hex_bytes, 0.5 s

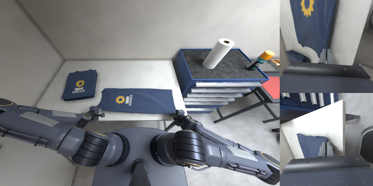R 291 741 271, 3 80 60, -4 60 -80, 3. L -336 741 302, 3 79 61, -4 61 -79, 4. Base. Head 0 57. Camera 1588, 0 84 54, 100 0 0

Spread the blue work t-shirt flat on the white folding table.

80185A7C36877F6802FD88048737B471480180AFFF800800800800800
